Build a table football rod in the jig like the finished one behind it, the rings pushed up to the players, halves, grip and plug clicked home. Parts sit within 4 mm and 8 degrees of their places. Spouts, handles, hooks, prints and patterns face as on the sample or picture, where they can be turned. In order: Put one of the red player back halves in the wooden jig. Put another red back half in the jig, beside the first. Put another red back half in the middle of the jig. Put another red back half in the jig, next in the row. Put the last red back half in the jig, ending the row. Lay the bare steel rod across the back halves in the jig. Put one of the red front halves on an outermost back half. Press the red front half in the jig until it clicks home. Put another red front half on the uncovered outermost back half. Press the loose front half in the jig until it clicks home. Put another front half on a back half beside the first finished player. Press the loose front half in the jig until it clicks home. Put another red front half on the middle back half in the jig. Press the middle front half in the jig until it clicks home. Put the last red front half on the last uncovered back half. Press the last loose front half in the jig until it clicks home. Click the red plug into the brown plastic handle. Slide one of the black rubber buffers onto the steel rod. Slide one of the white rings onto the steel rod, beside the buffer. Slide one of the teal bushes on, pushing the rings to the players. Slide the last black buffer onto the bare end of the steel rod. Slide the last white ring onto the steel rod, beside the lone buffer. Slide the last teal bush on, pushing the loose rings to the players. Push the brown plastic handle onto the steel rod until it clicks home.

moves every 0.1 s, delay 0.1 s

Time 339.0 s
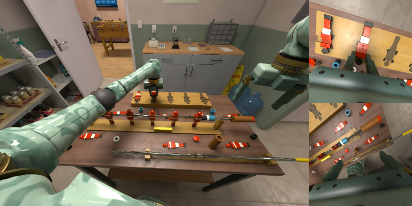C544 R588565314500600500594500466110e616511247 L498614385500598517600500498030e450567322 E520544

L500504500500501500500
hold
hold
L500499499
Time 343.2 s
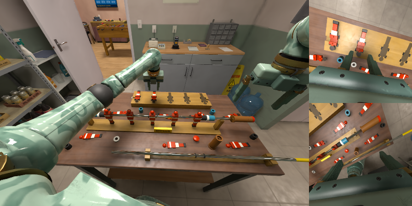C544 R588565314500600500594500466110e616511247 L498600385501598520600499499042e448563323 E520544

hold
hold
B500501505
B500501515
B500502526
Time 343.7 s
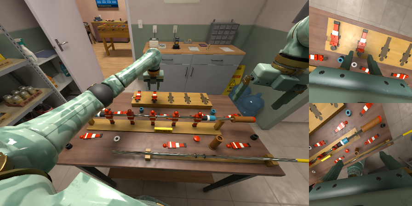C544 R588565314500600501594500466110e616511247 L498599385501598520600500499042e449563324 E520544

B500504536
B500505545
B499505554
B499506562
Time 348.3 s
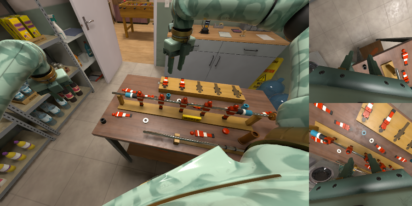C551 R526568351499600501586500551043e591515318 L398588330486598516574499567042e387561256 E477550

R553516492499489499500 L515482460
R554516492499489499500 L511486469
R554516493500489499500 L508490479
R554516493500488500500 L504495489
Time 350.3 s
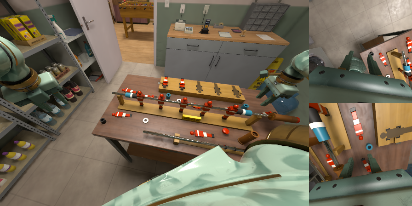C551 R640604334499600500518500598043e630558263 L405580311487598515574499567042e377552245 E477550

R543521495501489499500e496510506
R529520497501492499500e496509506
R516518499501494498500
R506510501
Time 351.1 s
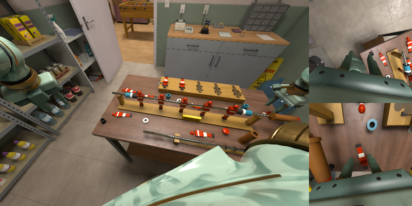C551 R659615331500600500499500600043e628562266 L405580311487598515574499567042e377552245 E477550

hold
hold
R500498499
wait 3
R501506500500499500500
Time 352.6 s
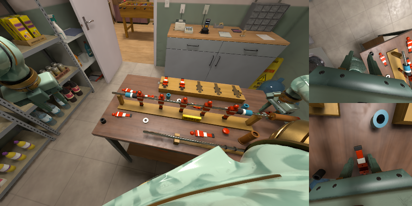C551 R661628331499600500493500600043e626567268 L405580311487598515574499567042e377552245 E477550

hold
hold
R500500500500500500471
hold
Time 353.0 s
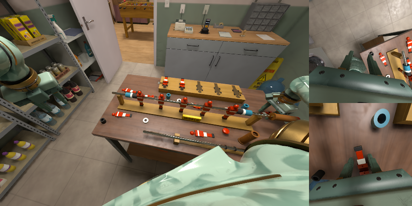C551 R661629331499600500492500600043e626567268 L405579311487598515574499567042e377552245 E477550

hold
R500499500
hold
hold
R500490500500501500500
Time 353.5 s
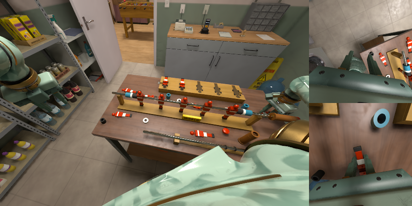C551 R661629331499600500492500600022e626567268 L405579311487598515574499567042e377552245 E477550

R499481500500503500500
R496475501500508500500
R493474504500514500500
R487477509500517500500
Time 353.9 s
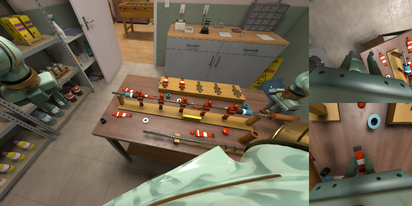C551 R660621332500600501501499600022e627564267 L405579311487598515574499567042e377552245 E477550

R481483513500518500500e501493504
R476488516500518500500e501492508
R472492519500519501500e500491510
R470495521500519501500
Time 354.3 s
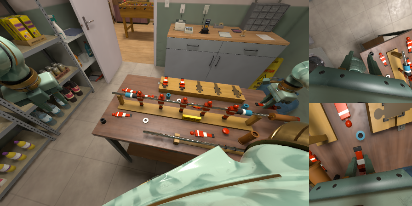C551 R651615338500600501528499596022e628560268 L405580311487598515574499567042e377552245 E477550

R468497522500519501500
R468498522500519500500e500477517
R468498522501518500500e500470520
R467498522501518501500e497471523
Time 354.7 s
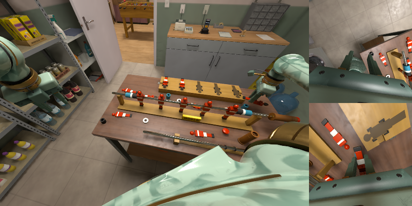C551 R637613348501600500554499584022e628553275 L405580311487598515574499567042e377552245 E477550

R466498523500519501500e493476525
R466498523500519501500e490479527
R467499522500518500500e488484526
R467498523501519500500e486487526
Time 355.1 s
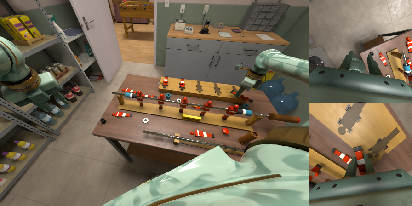C551 R623613358500600500575500566022e626542286 L405580311487598515574499567042e377552245 E477550

R467497523501519501500e485492525 Le500500500
R467498523500519501500e483494525
R467499522500518500500e481496526
R467497523501518500500
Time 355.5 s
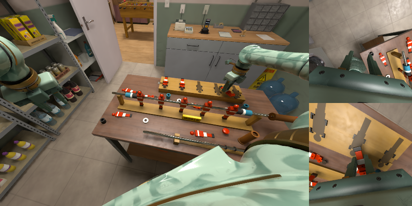C551 R609612368500600500591500542022e619538297 L405580311487598515574499567042e377552245 E477550

R467498522501519500500
R468498522500519500500
R468498522500518500500
R468498522501518500500
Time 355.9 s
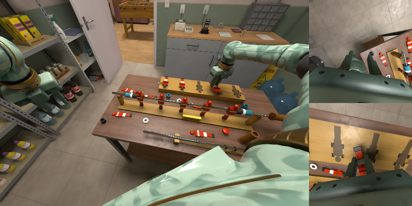C551 R595612378500600500599499516022e610536308 L405580311487598515574499567042e377552245 E477550

R470500521501518500500
R473502519500517500500
R477504516500516500500
R484506511501513500500
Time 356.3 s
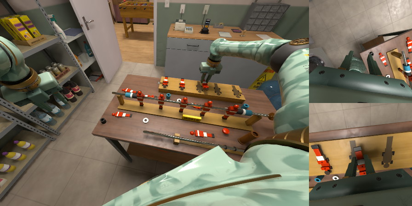C551 R582612387501600500599499489022e598536318 L405580311487598515574499567042e377552245 E477550

R492507505501508500500
R498504501500504500500
hold
R500499500
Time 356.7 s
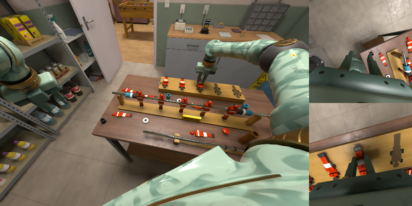C551 R579615389501600500598499478022e592537321 L405580311487598515574499567042e377552245 E477550

hold
hold
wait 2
R500504500501499500500
R500507500
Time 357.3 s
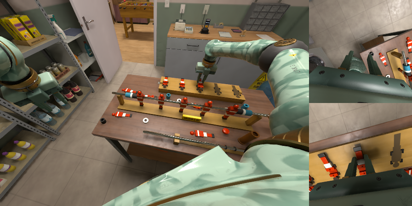C551 R579615389501600500598499478022e592538321 L405580311487598515574499567042e377552245 E477550

R500507500
R500504500501500501500
hold
R501500499500500500500
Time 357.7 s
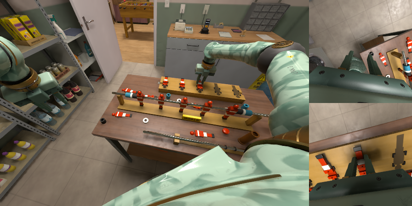C551 R579617389501600501598500479022e592539321 L405580311487598515574499567042e377552245 E477550

hold
hold
hold
R500500500
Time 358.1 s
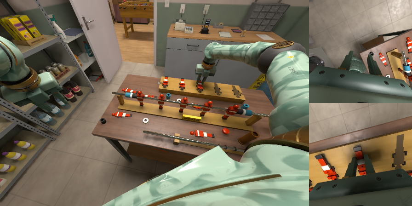C551 R579617389500600502598500479022e592539321 L405580311487598515574499567042e377552245 E477550

R500501500
R500503499499501500500
R500504499
R500502501
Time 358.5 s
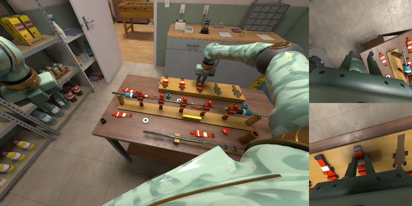C551 R579619389500600501598500478022e591539322 L405580311487598515574499567042e377552245 E477550

R501500502
R501500501
R501500501501500499512
hold
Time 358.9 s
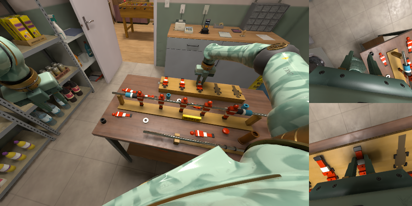C551 R579619390500600500598500479022e590540322 L405580311487598515574499567042e377552245 E477550

hold
hold
hold
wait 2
R500491500
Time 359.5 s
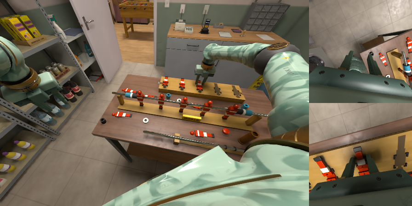C551 R579619390501600501598499478034e590540322 L405580311487598515574499567042e377552245 E477550

R499481500500499501500
R494476498500494501500
R487477496500488501509
R476484494500484502500
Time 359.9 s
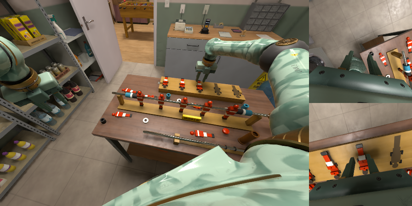C551 R578613390500600501598500482034e592537321 L405580311487598515574499567042e377552245 E477550

R468491492500482502500
R464497491500482502500
R461499491500481502500
R460500490500481502500
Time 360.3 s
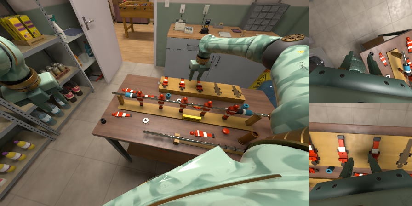C551 R564608387497600501599503511043e592535321 L405580311487598515574499567042e377552245 E477550

R459501490501482502500
R460501490501482502500e488499506
R460501490501482503500e487498506
R460500490501482503500
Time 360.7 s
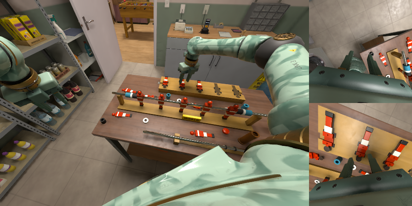C551 R546609383494600501592505538043e588535323 L405580311487598515574499567042e377552245 E477550

R459501490501481502500
R459501490501481502500
R460500490502482502500
R460500490502482502500
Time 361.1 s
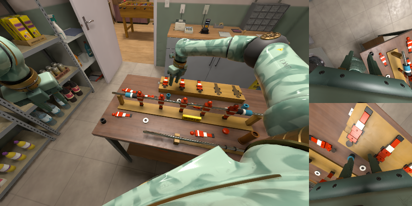C551 R529609379491600501578507562043e581535326 L405580311487598515574499567042e377552245 E477550

R461501490502482502500
R460500490502482503500e479501505
R460500490502482503500
R460500490503482502500
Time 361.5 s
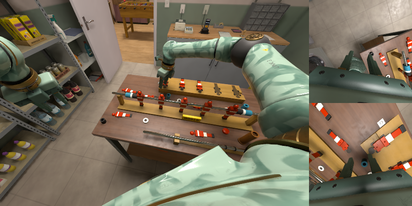C551 R511610375487599501558506581043e572537329 L405580311487598515574499567042e377552245 E477550

R461502490503482502500
R462503491503482502500
R464505492503482502500
R469508492503483502500
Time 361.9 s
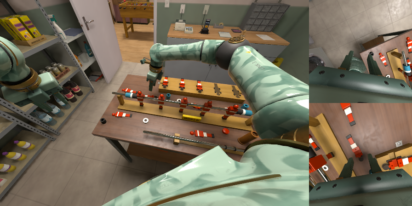C551 R494611371485599501534504594043e562539330 L405580311487598515574499567042e377552245 E477550

R476510494503485502500
R486511496503488502500
R493510498502492502500
R498506499501496501500
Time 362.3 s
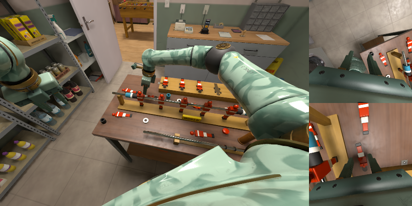C551 R485616369482598502514501599043e555544331 L405580311487598515574499567042e377552245 E477550

hold
hold
hold
hold
R499509500501500500500e497501500
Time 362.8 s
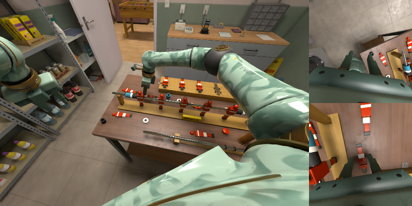C551 R485617369482598502512500599043e554545330 L405580311487598515574499567042e377552245 E477550

R497518499502501500500
R497523499
R498523500
R500518500
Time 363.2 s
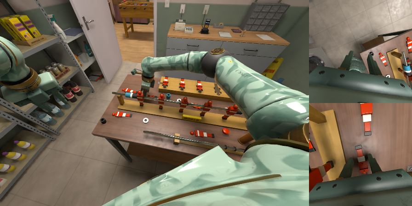C551 R484623369482598504512499599043e552547330 L405580311487598515574499567042e377552245 E477550

R500510499
R500504499
hold
hold
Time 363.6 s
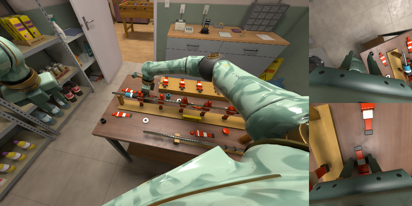C551 R484629369482598504512499599043e551551330 L405580311487598515574499567042e377552245 E477550

R500499500500500500471
hold
hold
R501500499
hold
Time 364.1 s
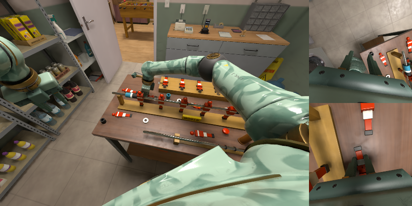C551 R484629369482598504512499599023e551551330 L405580311487598515574499567042e377552245 E477550

hold
hold
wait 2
R500491500500501500500
R501480500500503500500
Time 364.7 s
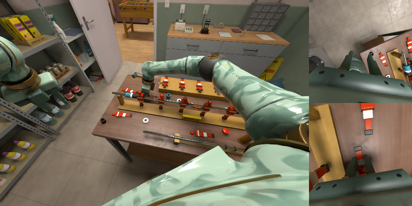C551 R484629369482598504513499599023e551551330 L405580311487598515574499567042e377552245 E477550

R504469500500508499500
R509463500499513499500
R519465502499516498500
R529473503498518498500e523476500
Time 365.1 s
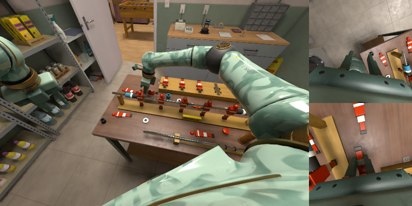C551 R487615369483598506527499596023e555543331 L405580311487598515574499567042e377552245 E477550

R540483505498519498500
R547491506499518498500
R553496506499518499500
R554499506499518499500
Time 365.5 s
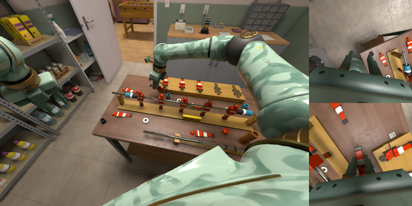C551 R504609371488599509552499586023e568535330 L405580311487598515574499567042e377552245 E477550

R555500506499518498500
R555500506500518498500e534494488
R554499506500517499500
R553499506500517499500
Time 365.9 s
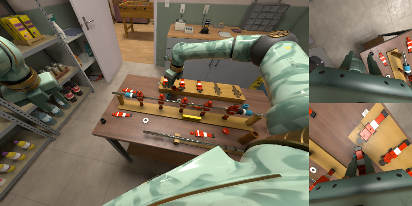C551 R528609374492599511573499569023e584534325 L405580311487598515574499567042e377552245 E477550

R554500506500518499500
R554500506500518499500
R554500506501518499500
R554499506501518499500
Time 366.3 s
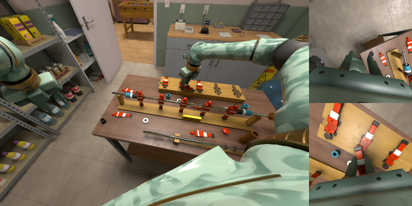C551 R551609377495599512588498547023e597534318 L405580311487598515574499567042e377552245 E477550

R554499506501518499500
R554499507501517500500
R554500507502517500500e517500485
R554500506502518500500
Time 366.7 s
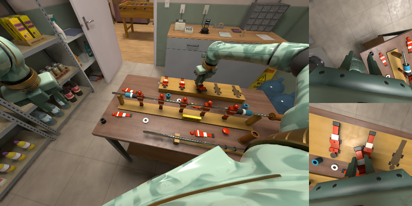C551 R575609379499599514597498522023e607536311 L405580311487598515574499567042e377552245 E477550

R554500506502518500500
R552501506502518500500
R547504505502517500500
R539508504502516500500
